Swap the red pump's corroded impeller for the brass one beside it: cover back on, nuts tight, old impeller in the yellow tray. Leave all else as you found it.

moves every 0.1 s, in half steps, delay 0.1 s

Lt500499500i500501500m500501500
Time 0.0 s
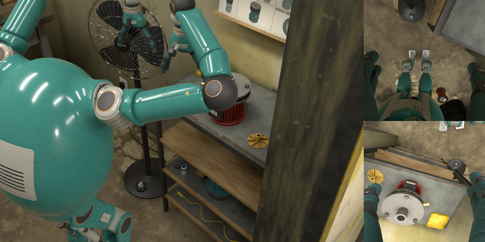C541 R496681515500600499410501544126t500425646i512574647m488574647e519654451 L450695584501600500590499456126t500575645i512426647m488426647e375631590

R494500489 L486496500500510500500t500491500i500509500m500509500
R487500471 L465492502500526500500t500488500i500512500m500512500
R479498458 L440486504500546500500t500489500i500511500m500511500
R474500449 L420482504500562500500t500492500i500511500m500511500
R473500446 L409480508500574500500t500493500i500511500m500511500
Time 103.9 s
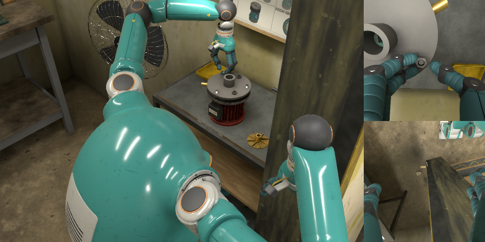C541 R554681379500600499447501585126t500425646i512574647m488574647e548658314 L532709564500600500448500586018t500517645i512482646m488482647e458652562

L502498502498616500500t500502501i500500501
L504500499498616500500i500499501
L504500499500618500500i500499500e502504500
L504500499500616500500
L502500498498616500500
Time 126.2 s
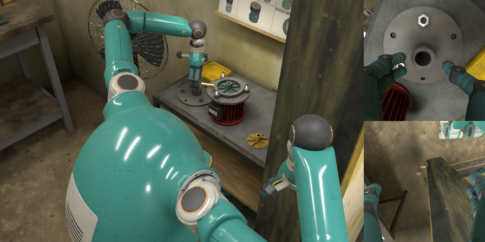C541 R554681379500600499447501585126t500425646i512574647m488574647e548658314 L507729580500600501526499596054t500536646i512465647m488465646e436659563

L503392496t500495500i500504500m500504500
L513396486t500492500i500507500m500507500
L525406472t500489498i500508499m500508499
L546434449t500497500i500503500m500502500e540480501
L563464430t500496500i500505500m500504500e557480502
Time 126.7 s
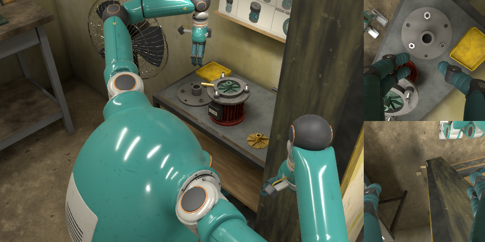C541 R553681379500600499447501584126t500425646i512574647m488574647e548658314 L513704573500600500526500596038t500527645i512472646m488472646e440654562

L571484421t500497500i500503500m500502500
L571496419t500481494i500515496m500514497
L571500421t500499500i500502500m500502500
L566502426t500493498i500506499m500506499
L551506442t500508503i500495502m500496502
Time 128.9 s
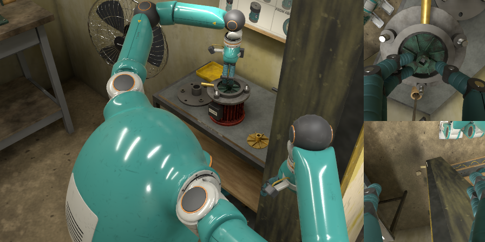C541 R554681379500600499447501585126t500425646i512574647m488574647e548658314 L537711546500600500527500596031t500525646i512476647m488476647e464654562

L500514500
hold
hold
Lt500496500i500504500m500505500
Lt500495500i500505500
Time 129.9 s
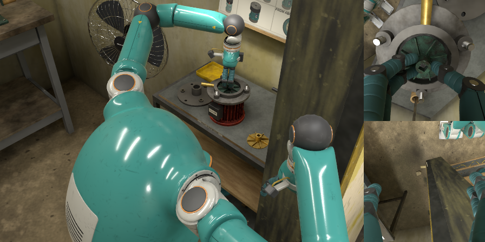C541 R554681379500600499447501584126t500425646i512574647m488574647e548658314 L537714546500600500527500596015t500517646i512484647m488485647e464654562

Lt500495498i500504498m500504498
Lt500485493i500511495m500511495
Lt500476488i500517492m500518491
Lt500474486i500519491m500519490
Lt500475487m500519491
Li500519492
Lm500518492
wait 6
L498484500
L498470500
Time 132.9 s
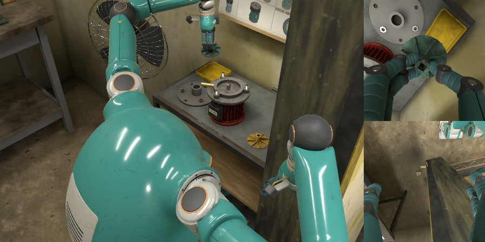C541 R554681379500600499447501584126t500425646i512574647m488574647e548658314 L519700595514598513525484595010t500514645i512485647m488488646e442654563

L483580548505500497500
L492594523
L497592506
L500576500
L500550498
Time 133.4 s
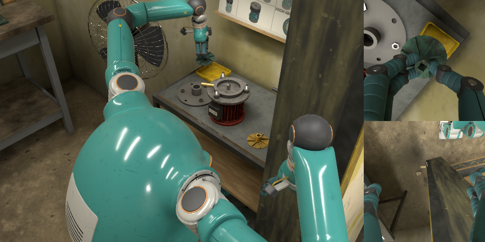C541 R554681379500600499447501585126t500425646i512574647m488574647e548658314 L516723605515598516525481595010t500514645i512485647m488488646e440660564

L500524498500500498500
hold
hold
hold
L512506512
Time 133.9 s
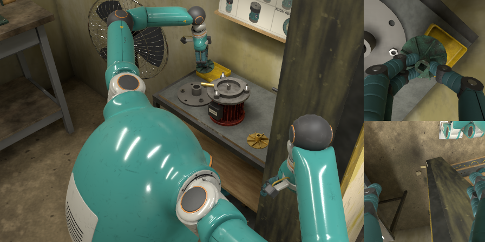C541 R554681379500600499447501584126t500425646i512574647m488574647e548658314 L516727605516597516525481595010t500514645i512485647m488488646e440661564

L526516527
L540526538t500477489i500522490e556512508
L545528542
L537528535
L522530524
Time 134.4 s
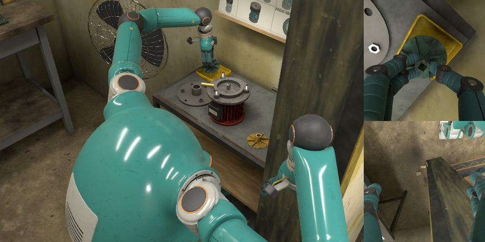C541 R554681379500600499447501585126t500425646i512574647m488574647e548658314 L525733613516598515525481595010t500514645i512485647m488488646e454666566

L512528514
L507528507
L504528503
L500526500t500482492i500517493m500514494
L498514498t500494498i500506498m500505498
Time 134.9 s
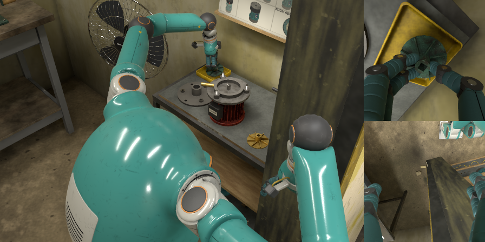C541 R554681379500600499447501584126t500425646i512574647m488574647e548658314 L527742616516597516525481595011t500514645i512485647m488488646e457670566

Lt500501500i500499500m500499500
Lt500501499i500497500m500497500
Lt500502499i500496500m500496500
Lt500503499i500496500m500496500
Lt500508500i500492500m500491500
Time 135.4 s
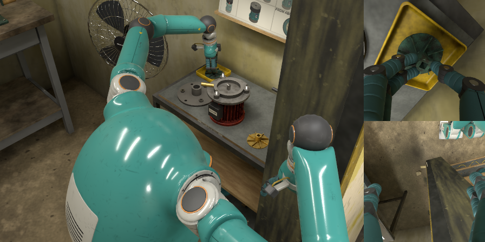C541 R554681379500600499447501584126t500425646i512574647m488574647e548658314 L527743616516597516525481595018t500518645i512482647m488484646e457670566

Lt500506500i500494500
hold
Li500499500
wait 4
L502502500
hold
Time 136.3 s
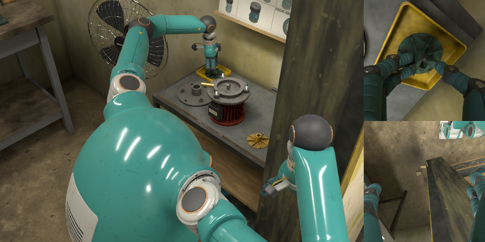C541 R554681379500600499447501585126t500425646i512574647m488574647e548658314 L527743616516597516525481595031t500524645i512476647m488476646e457670566

hold
hold
L496476499500500502500
L491454492497500504500
L472442473488500512500
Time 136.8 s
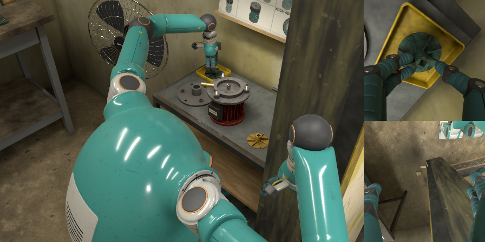C541 R554681379500600499447501585126t500425646i512574647m488574647e548658314 L527738615515598515525482595031t500524645i512476647m488476646e457668566

L453442453480500521500
L453428453480500521500
L464416463485500516500
L482404476490502508500
L497402481495506505500
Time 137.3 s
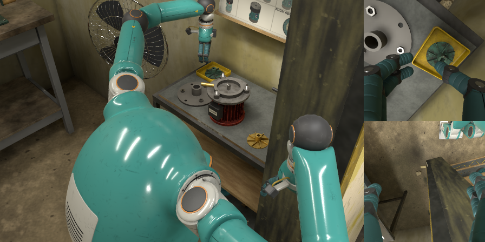C541 R554681379500600499447501585126t500425646i512574647m488574647e548658314 L517717605501600501527499596031t500524645i512476647m488476646e453660565

L514414466498520502500
L528432442500536502500e508470489
L538460421500548502500
L542484410500554500500
L545498406498558500500
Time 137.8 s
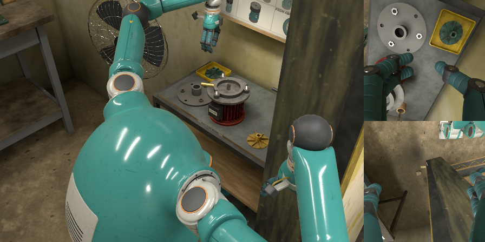C541 R554681379500600499447501584126t500425646i512574647m488574647e548658314 L524702587500600501559499581031t500524645i512476647m488476646e455654563

L545500406498558500500
L545500404498560500500
L545500404498560500500
L545500404500558500500e540492495
L545502404500558500500e546490492
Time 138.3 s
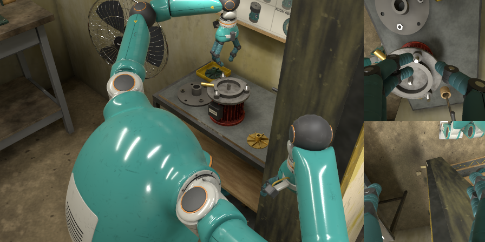C541 R554681379500600499447501585126t500425646i512574647m488574647e548658314 L537702561500600501593500537031t500524645i512476647m488476646e463653562

L545500406498558500500e551492489
L545502406498558502500e555496485
L545498406498558500500
L545500406498558500500
L545504404500558500500
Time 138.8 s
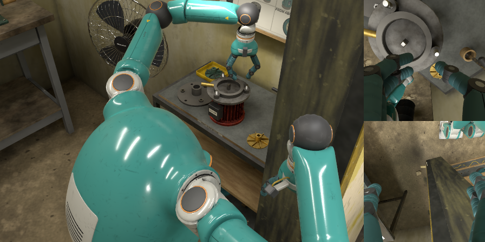C541 R553681379500600499447501584126t500425646i512574647m488574647e548658314 L549702535500600500598500482031t500524645i512476647m488476646e479652557

L545500404500558500500
L543506406498558500500
L542516410498556500500e565502463
L536544425498546500500
L526570444500534500500
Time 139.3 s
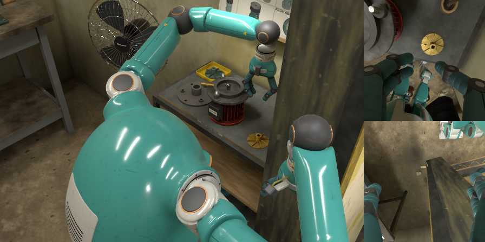C541 R554681379500600499447501584126t500425646i512574647m488574647e548658314 L560707511500600500576501435031t500524645i512476647m488476646e497653548

L513588470500520500500
L506590489
L500574498
L500550500
L500526500
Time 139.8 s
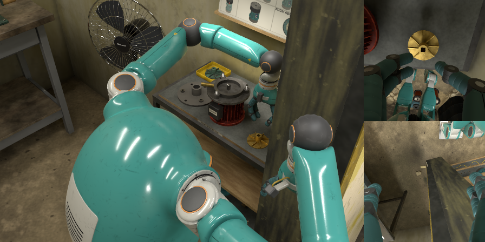C541 R554681379500600499447501584126t500425646i512574647m488574647e548658314 L563727507500600500570501429031t500524645i512476647m488476646e501664548

hold
hold
hold
L498518502
L498538502
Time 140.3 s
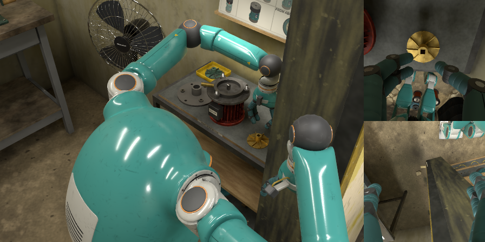C541 R554681379500600499447501585126t500425646i512574647m488574647e548658314 L562729507500600500570501429031t500524645i512476647m488476646e501665549

L498552502498502500500
L498554500
L498546500
L498534500
L500526502
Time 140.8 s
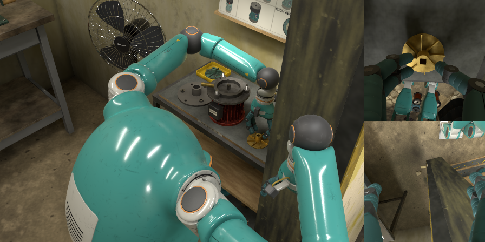C541 R554681379500600499447501585126t500425646i512574647m488574647e548658314 L562742507500600500570500428031t500524645i512476647m488476646e502672549

L500524500
L500514500500500498500
L500504500
hold
Lt500497500i500504500m500504500
Lt500496500i500505500
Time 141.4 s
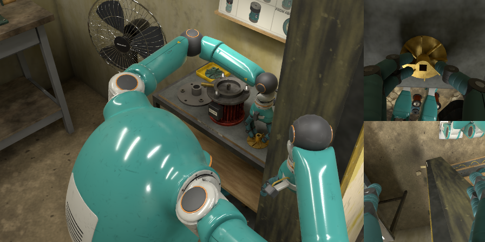C541 R554681379500600499447501585126t500425646i512574647m488574647e548658314 L562745507501600500570499428031t500524645i512476647m488476646e502673549

Li500505500m500505500
Lt500496500i500505500m500505500
Lt500496500i500505500m500505500
Li500505500m500505500
Lt500496500i500505500m500505500
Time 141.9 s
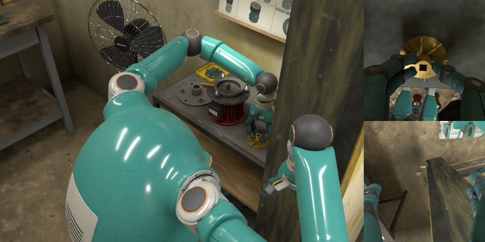C541 R554681379500600499447501584126t500425646i512574647m488574647e548658314 L562745507501600500570499428018t500518645i512483647m488483646e502673549

Lt500496501i500501500m500505500
Lt500501500i500501500m500501500
Lt500491496i500508497m500507497
Lt500482491i500516493m500514494
Lt500475487i500521490m500519491
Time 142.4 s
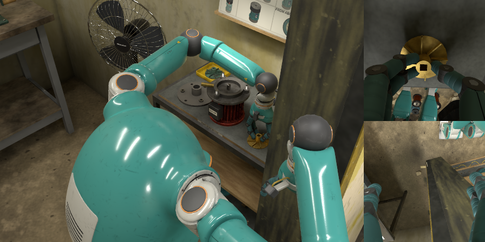C541 R554681379500600499447501584126t500425646i512574647m488574647e548658314 L562745507501600500570499428013t500517645i512486647m488487646e502673549

Li500520491
Lt500476488
hold
Li500520491
hold
L500496500
L500482500
